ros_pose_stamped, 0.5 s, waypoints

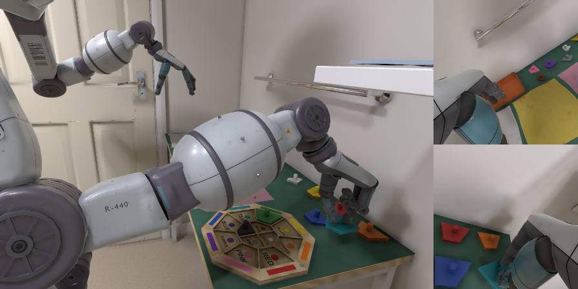R 715 -267 812, 5 -1 -100, 92 -39 5, 0, tips 21 42 153, 24 70 155, 8 55 79. L 435 416 1015, 0 0 -100, -100 0 0, 119, tips 21 14 152, 30 -130 154, 6 -130 154. Base. Camera 301 -633 1128, 28 91 -31, 96 -29 3
right_pose: {position: {x: 0.7149, y: -0.2666, z: 0.8125}, orientation: {x: 0.835, y: 0.550, z: 0.019, w: 0.018}}
right_gripper: {position: 0.0000}
right_thumb: {thumb_x: 0.0211, thumb_y: 0.0425, thumb_z: 0.1531}
right_index: {index_x: 0.0243, index_y: 0.0700, index_z: 0.1552}
right_middle: {middle_x: 0.0085, middle_y: 0.0552, middle_z: 0.0789}
left_pose: {position: {x: 0.4353, y: 0.4156, z: 1.0146}, orientation: {x: 0.707, y: -0.707, z: 0.000, w: 0.001}}
left_gripper: {position: 0.1190}
left_thumb: {thumb_x: 0.0214, thumb_y: 0.0135, thumb_z: 0.1519}
left_index: {index_x: 0.0299, index_y: -0.1296, index_z: 0.1536}
left_middle: {middle_x: 0.0058, middle_y: -0.1301, middle_z: 0.1545}
base: {forward: 0.0000, left: 0.0000, turn_left: 0.000}

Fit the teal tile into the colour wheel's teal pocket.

right_pose: {position: {x: 0.6199, y: -0.1924, z: 0.8153}, orientation: {x: 0.630, y: 0.775, z: 0.052, w: -0.003}}
right_thumb: {thumb_x: 0.0222, thumb_y: 0.0539, thumb_z: 0.1495}
right_index: {index_x: 0.0262, index_y: 0.0580, index_z: 0.1506}
right_middle: {middle_x: 0.0085, middle_y: 0.0553, middle_z: 0.0789}
left_pose: {position: {x: 0.4351, y: 0.4156, z: 1.0151}, orientation: {x: 0.707, y: -0.707, z: 0.000, w: 0.000}}
base: {forward: 0.0001, left: 0.0000, turn_left: 0.000}
